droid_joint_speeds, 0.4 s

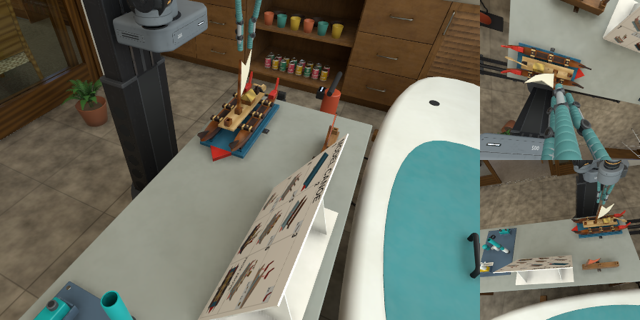R joints 54 -72 3 122 -17 65 -58, 396 -45 321, -1 0 -100, 85 -53 -1, 22. Torso joints 817. Base. Camera 770 -846 685, -31 66 -68, 90 44 2

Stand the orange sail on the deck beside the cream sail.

[-0.07, 0.48, 0.53, -0.82, -0.12, 0.35, -0.55, 0.81, -0.001, 0.000, 0.000, 0.000]
